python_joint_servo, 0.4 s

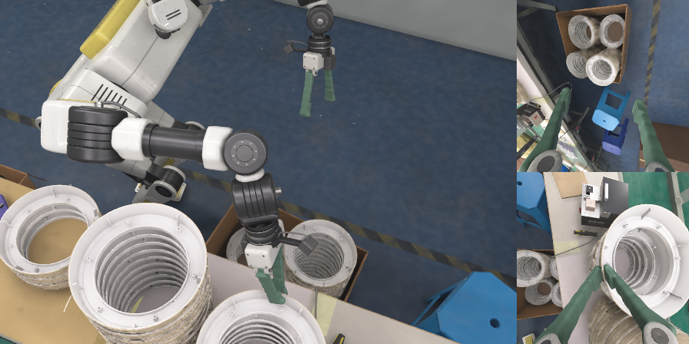R joints 14 145 27 74 -74 24 -68, 719 -596 983, 31 -32 -90, -5 -95 32, 2. L joints 155 21 -83 93 -77 16 149, 669 28 890, 18 -39 -90, 37 88 -30, 124. Torso joints 139. Camera 765 -948 1926, -15 55 -82, 95 30 2
right.servo_j([0.241, 2.530, 0.474, 1.295, -1.284, 0.422, -1.192])
right.gripper.move(0.002)
left.servo_j([2.705, 0.371, -1.454, 1.623, -1.345, 0.277, 2.594])
left.gripper.move(0.124)
torso.move(0.139)

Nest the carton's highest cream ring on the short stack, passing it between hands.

right.servo_j([0.247, 2.501, 0.480, 1.367, -1.267, 0.372, -1.145])
right.gripper.move(0.000)
